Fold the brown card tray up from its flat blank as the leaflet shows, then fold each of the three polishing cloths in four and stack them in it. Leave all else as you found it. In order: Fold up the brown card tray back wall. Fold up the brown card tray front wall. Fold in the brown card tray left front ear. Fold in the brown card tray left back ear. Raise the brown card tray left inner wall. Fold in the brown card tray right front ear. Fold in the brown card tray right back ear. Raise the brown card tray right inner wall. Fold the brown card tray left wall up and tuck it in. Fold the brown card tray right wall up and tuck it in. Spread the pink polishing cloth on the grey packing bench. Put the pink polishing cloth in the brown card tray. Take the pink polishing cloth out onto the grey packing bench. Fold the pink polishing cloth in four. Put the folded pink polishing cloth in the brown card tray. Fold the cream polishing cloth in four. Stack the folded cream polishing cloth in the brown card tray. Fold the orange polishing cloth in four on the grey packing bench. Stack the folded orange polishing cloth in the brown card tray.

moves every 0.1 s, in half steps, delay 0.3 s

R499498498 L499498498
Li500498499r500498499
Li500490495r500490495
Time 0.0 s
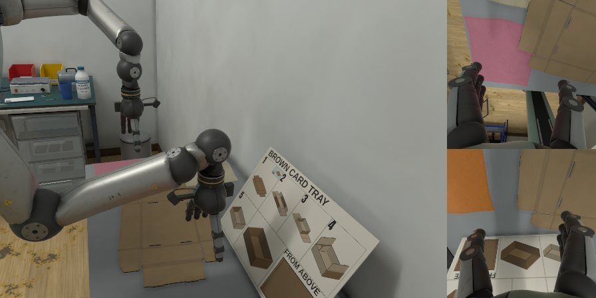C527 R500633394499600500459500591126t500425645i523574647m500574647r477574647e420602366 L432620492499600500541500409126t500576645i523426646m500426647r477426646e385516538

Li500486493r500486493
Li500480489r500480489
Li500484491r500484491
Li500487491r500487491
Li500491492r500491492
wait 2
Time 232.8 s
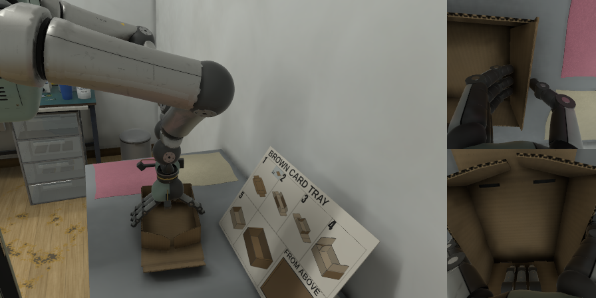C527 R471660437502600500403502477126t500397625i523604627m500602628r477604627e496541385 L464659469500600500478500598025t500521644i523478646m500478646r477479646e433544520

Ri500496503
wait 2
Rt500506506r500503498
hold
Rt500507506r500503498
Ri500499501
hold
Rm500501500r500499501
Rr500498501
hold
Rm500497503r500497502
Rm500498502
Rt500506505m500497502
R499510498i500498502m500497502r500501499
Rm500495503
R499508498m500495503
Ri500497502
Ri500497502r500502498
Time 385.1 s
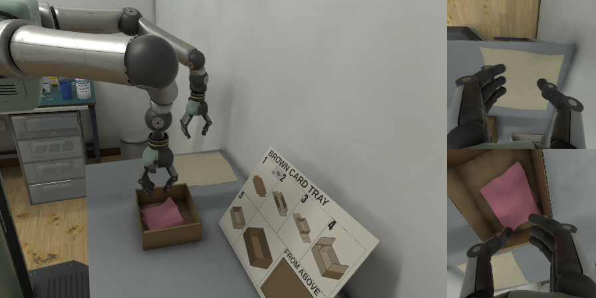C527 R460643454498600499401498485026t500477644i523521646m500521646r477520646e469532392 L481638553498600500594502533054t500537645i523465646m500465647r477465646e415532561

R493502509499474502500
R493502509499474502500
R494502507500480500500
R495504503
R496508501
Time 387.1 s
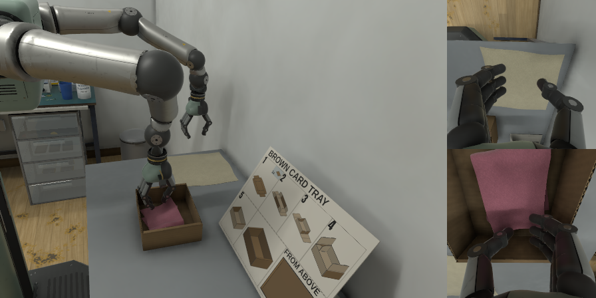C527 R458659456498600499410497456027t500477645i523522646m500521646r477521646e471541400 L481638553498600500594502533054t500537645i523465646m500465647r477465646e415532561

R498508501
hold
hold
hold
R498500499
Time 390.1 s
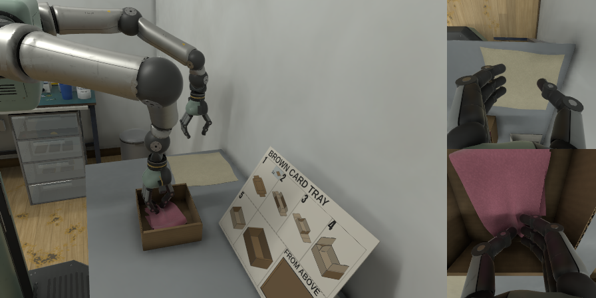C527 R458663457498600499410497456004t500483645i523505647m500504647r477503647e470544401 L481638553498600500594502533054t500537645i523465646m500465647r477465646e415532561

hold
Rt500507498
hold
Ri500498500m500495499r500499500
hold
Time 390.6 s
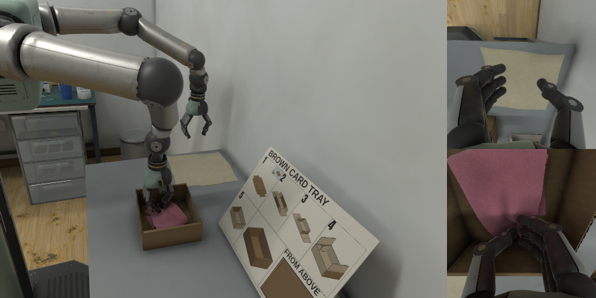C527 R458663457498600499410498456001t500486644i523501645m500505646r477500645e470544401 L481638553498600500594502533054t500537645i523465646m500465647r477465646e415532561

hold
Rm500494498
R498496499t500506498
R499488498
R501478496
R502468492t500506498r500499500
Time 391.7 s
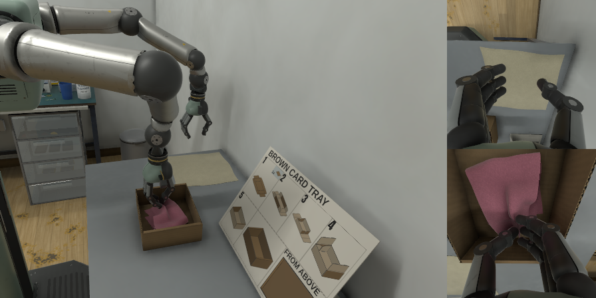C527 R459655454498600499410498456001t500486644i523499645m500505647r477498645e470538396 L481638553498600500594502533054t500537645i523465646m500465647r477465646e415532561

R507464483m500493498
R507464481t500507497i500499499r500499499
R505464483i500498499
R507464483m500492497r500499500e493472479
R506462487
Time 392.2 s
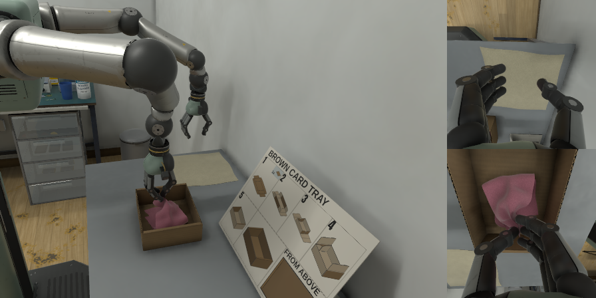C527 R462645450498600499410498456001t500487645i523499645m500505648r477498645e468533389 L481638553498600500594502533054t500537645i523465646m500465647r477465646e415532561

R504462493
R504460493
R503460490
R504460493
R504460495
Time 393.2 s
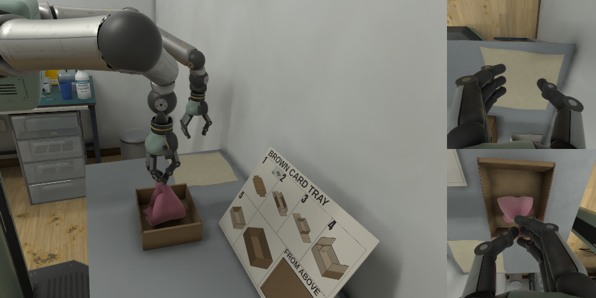C527 R465624445498600499410498456001t500487645i523497645m500505648r477497645e463521379 L481638553498600500594502533054t500537645i523465646m500465647r477465646e415532561

R499460502e494476498
R496462505
R495464509
R495464511
R495464511e497468512
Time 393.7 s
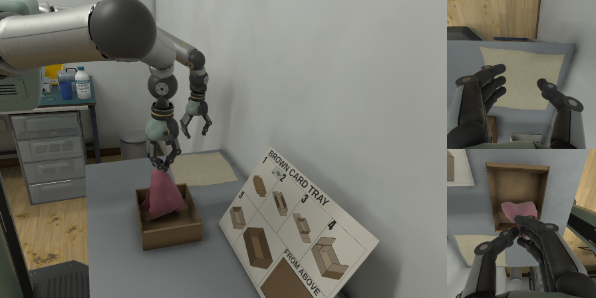C527 R465614445498600499410498457001t500487645i523497645m500505648r477497645e461516378 L481638553498600500594502533054t500537645i523465646m500465647r477465646e415533561

R493464510e494460513
R493466510e495468511
R495480505e498486508
R498492501
hold
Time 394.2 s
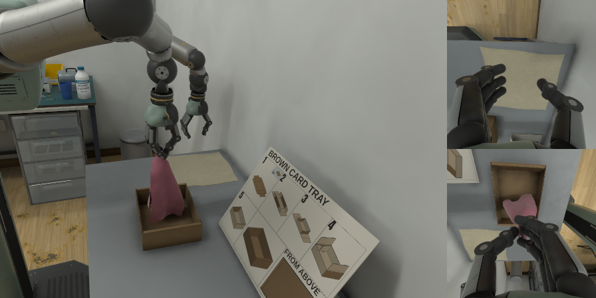C527 R464604448498600499410498457001t500487645i523497645m500505648r477497645e460508380 L481638553498600500594502533054t500537645i523465646m500465647r477465646e415532561

hold
hold
hold
hold
hold
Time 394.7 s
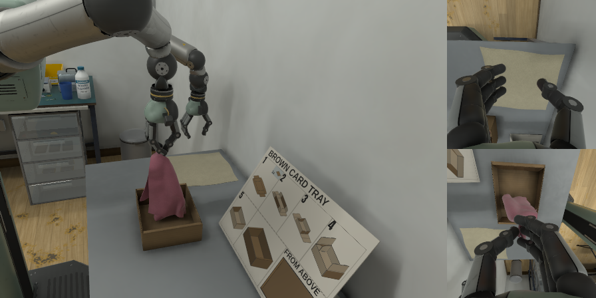C527 R464604448498600499410498457001t500487645i523497645m500505648r477497645e460507380 L481638553498600500594502533054t500537645i523465646m500465647r477465646e415532561

hold
hold
hold
hold
hold
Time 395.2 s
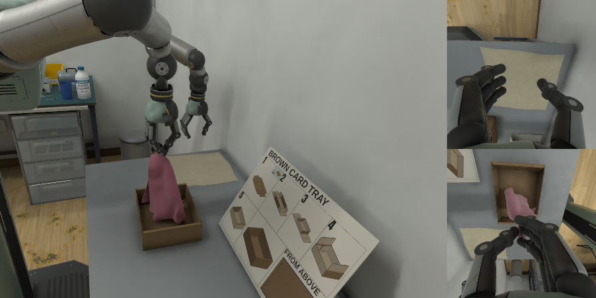C527 R464604448498600499410498457001t500487645i523497645m500505648r477497645e460507380 L481638553498600500594502533054t500537645i523465646m500465647r477465646e415532561

hold
hold
hold
hold
hold
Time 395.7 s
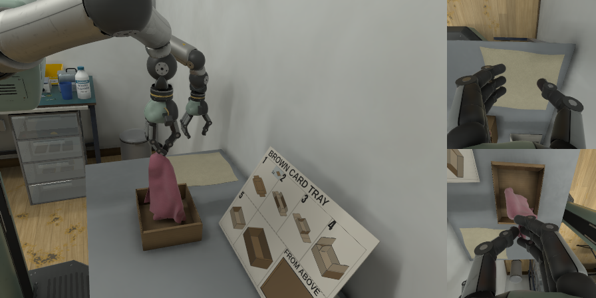C527 R464604448498600499410498457001t500487645i523497645m500505648r477497645e460507380 L481638553498600500594502533054t500537645i523465646m500465647r477465646e415532561

hold
hold
hold
hold
hold
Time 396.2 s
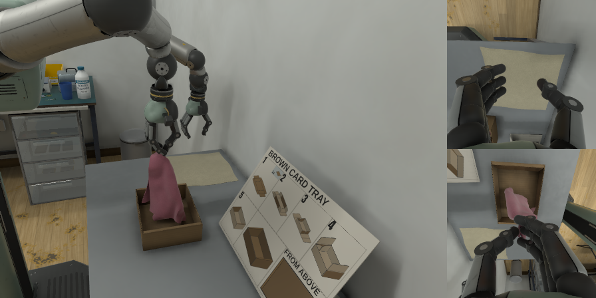C527 R464604448498600499410498457001t500487645i523497645m500505648r477497645e460507380 L481638553498600500594502533054t500537645i523465646m500465647r477465646e415532561

hold
hold
hold
hold
hold
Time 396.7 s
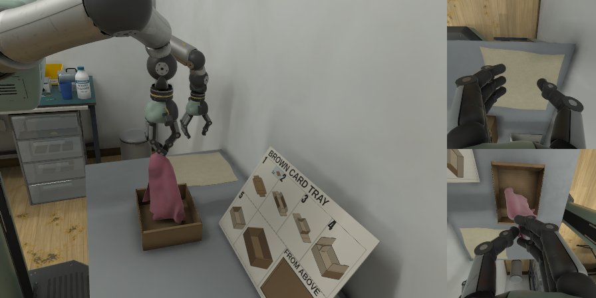C527 R464604448498600499410498457001t500487645i523497645m500505648r477497645e460507380 L481638553498600500594502533054t500537645i523465646m500465647r477465646e415532561

R486500521500502500500
R474500541501504498500
R469500552501506498500
R469500552501506498500
R468500549502506499500
R468502547503504497500e510492555
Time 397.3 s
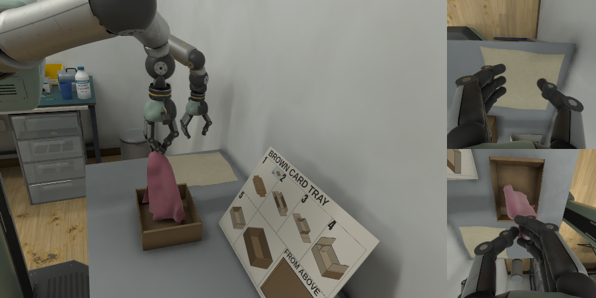C527 R461605453498600499409498458001t500487645i523497645m500505648r477497645e462507387 L481638553498600500594502533054t500537645i523465646m500465647r477465646e415532561

R466510549
R463520550500502500500
R463526552
R465526552
R463524552
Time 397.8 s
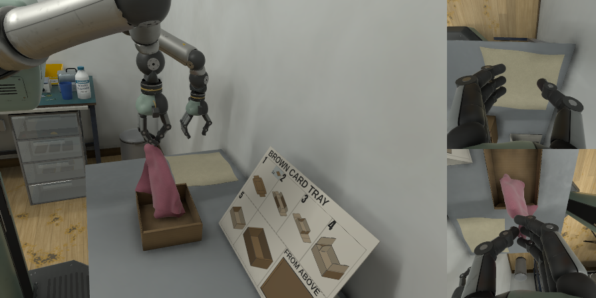C527 R453607467500600500408500462001t500487645i523497645m500505648r477497645e466506402 L481638553498600500594502533054t500537645i523465646m500465647r477465646e415532561

R461526549
R464530548e499518572
R466536549
R466540549
R464542548
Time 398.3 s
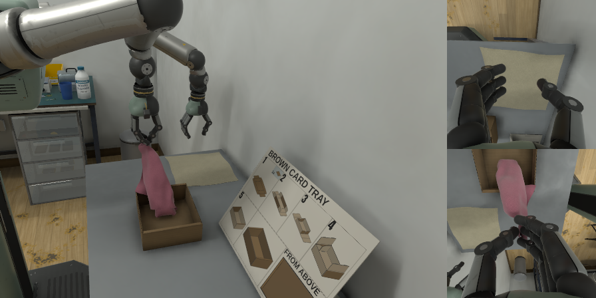C527 R444614481500600500407500463001t500487645i523497645m500505648r477497645e468510421 L481638553498600500594502533054t500537645i523465646m500465647r477465646e415532561

R464540546
R467540545
R469540543
R470540541
R470540541
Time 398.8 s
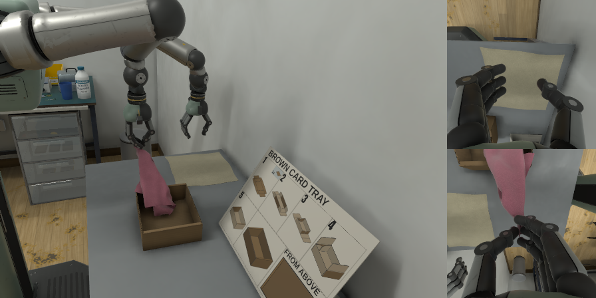C527 R434627496500600500407500462000t500487645i523497645m500505648r477497645e466519440 L481638553498600500594502533054t500537645i523465646m500465647r477465646e415532561

R470540541e479530554
R472540540
R472540540
R473538538
R475536537
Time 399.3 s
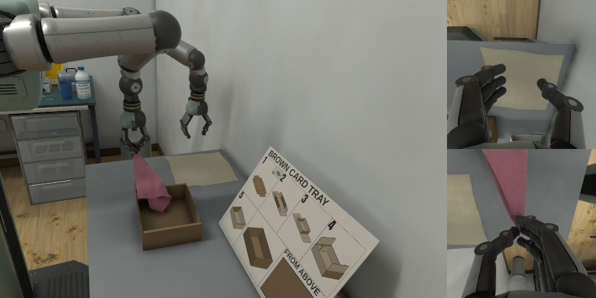C527 R427637506500600500407500462000t500487645i523497645m500505648r477497645e461528455 L481638553498600500594502533054t500537645i523465646m500465647r477465646e415532561

R478534535
R478534533
R478534533
R476534533
R479528531e477536525
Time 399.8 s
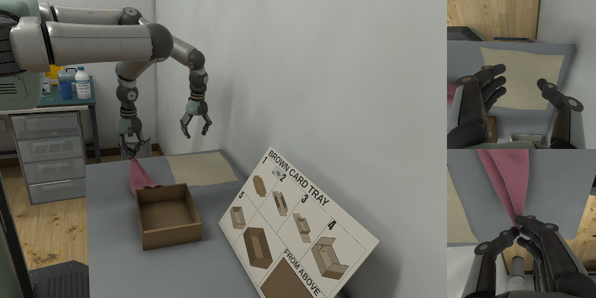C527 R420648518500600500407500462000t500487645i523497645m500505648r477497645e454537466 L481638553498600500594502533054t500537645i523465646m500465647r477465646e415532561

R482524528e481542517
R485522525e482548512
R487522525e480546511
R485524523e477536516
R485522523e476524518
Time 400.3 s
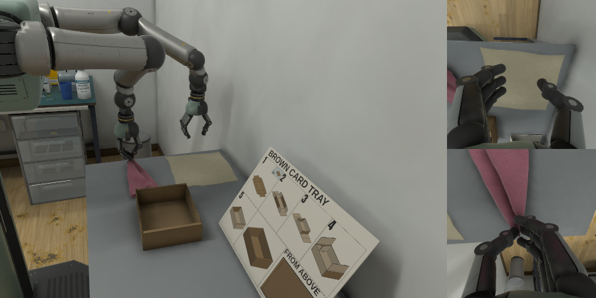C527 R416656526500600500407500462000t500487645i523497645m500505648r477497645e448547472 L481638553498600500594502533054t500537645i523465646m500465647r477465646e415532561

R490512512
R495502503
hold
hold
hold
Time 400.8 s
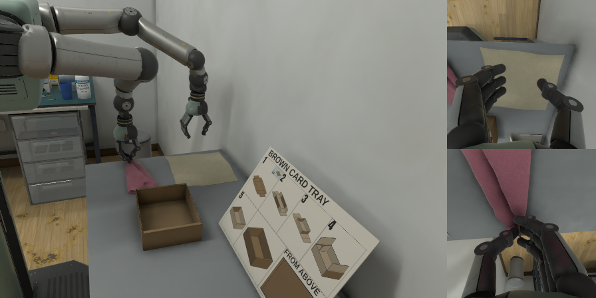C527 R413661532500600500407500462000t500487645i523497645m500505648r477497645e444553475 L481638553498600499594502533054t500537645i523465646m500465647r477465646e415532561

hold
hold
hold
R502498494
hold
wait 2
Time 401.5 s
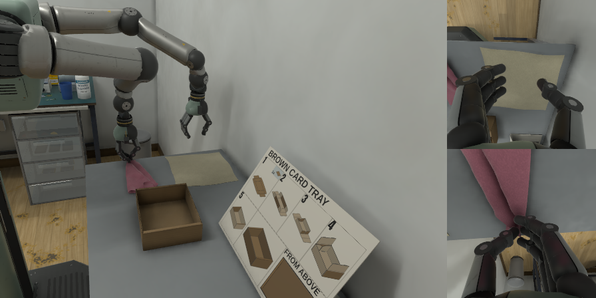C527 R413661531500600500407500462000t500487645i523497645m500505648r477497645e444553475 L481638553498600499594502533054t500537645i523465646m500465647r477465646e415532561

Rt500506498i500501501m500493498r500501500
Rt500495503i500517506m500505502r500518506
Rt500474507i500555508m500530506r500554508
Rt500457506i500582498m500555503r500579499
Rt500447500i500589479m500559498r500581485
Rm500543494r500556480
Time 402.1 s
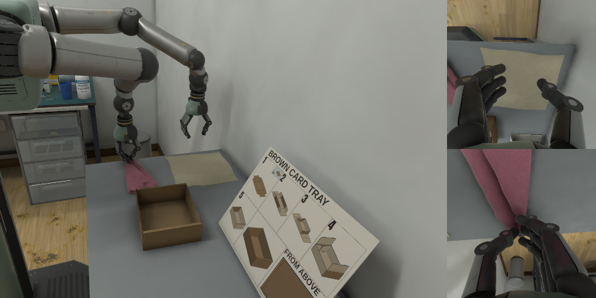C527 R413661531500600500407500462011t500482647i523513651m500511650r477513651e444553475 L481638553498600500594502533054t500537645i523465646m500465647r477465646e415532561

Rt500471493i500530482m500524493
Rt500484495i500511492r500513491
Ri500504496r500510492
Rt500495498i500502498 Li500499501m500499500r500498500
Ri500502498 Lt500507502i500490501m500493502r500490501
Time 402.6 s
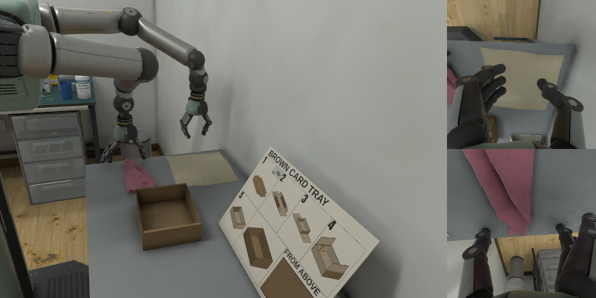C527 R413661531500600500407500462126t500428646i523601630m500573647r477596634e444553475 L481638553498600500594502533054t500537645i523465646m500465647r477465646e415532561

Ri500504496 Lt500520504i500469501m500480503r500468501
Rr500501499 Lt500530502i500448492m500469501r500448492
Lt500532498i500452488m500468498r500452488
Ri500503498 Lt500524497i500466486r500467486
Li500483489r500483490
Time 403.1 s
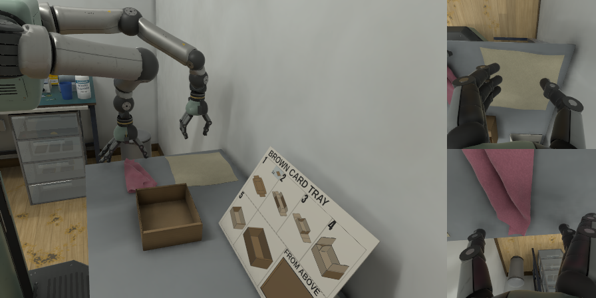C527 R413661531500600500407500462126t500425645i523600632m500574647r477602629e444553475 L481638553498600500594502533097t500557648i523427646m500442650r477427646e415532561

Ri500503497 Lt500508498i500489492r500490493
Ri500501499 Lt500503499i500492493r500493494
R499494498t500502500m500498500 Lt500499499m500502500r500494495
R499474498t500505500m500494500 Lt500494500m500505500
R499456498499500502500t500508500m500491500 Lt500491500m500509500
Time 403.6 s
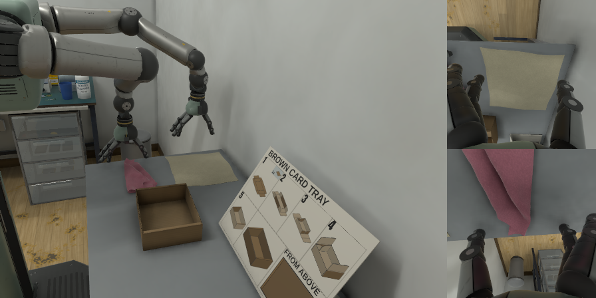C527 R413661531500600500407500462126t500425645i523603629m500574647r477602629e444553475 L481638553498600500594502533126t500576645i523400631m500427647r477401632e415532561

R499448498497500503500t500510500m500490500 Lt500490500i500499500m500510500
R502448494t500510500m500490500 Lt500490499m500511499
R508460477t500509500m500489500 Lt500492499m500511499
R515468461t500507500m500489500 Lt500493500m500511500
R518474451t500506499m500489500 Lt500494500m500510500
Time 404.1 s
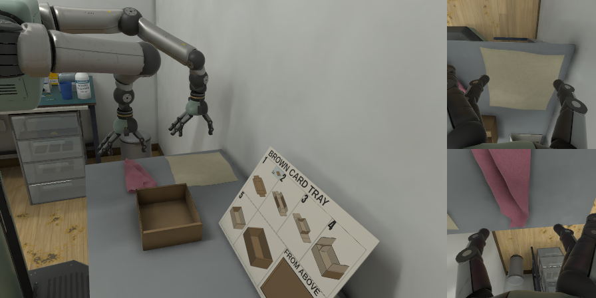C527 R413651531498600499407498463109t500435646i523602629m500562647r477602629e447547474 L481638553498600499594502533108t500564645i523396628m500439647r477397629e415532561

R518472451t500506499m500489500 L493498496t500494500m500511500
R515474452t500507499m500489500 L473498493t500492500m500512500
R515474452t500508500m500488500 L453496491500498500500t500492500m500512500
R517474453t500509500m500488500e527476462 L443496490t500491500m500512500
R517476455t500509500m500488500e524466465 L441496490500498500500t500491500m500512500
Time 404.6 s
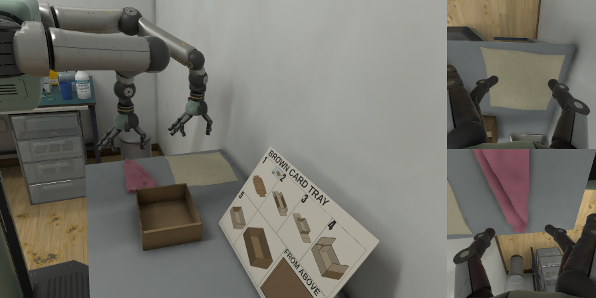C527 R418643519498600499407498463083t500445645i523602629m500546647r477602629e455542464 L479638552498600500594502533083t500555645i523397629m500455646r477397629e413532563

R517484453t500509500m500488500e522462467 L443498488t500491500m500512500
R520490451t500509500m500488500e521474460 L443500488499498502500t500491499m500512500e485502517
R522490452t500509500m500495500e520484458 L445494489t500491500m500505500e474496532
R520494451t500509500m500494500e522492456 L443498488500498500500t500491500m500505500e472496532
R517494453t500510500m500497500e521492456 L443498488500496500500t500490500
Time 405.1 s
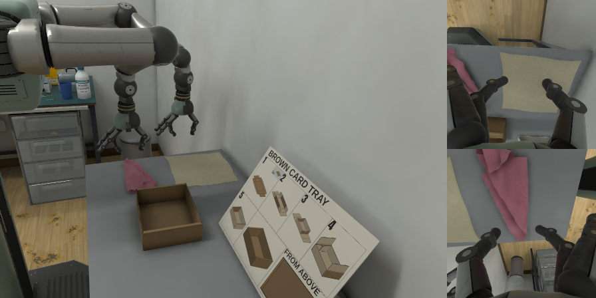C527 R423638507498600499407498463055t500456645i523602629m500528647r477602629e462534454 L464638550498600500594502535054t500544645i523397629m500472647r477397629e405528575

R517494453t500512500 L443500488t500488500
R519492453t500512500 L449498488t500488500
R519492453t500502499i500499501m500495498r500499501 L452500485t500497499i500501501m500506499r500501501
R522492452t500504498i500495504m500490497r500495505 L455502483t500499500i500501500m500501500r500500501
R522494452t500503500i500500499m500501500r500501500 L455504483t500498500m500499500
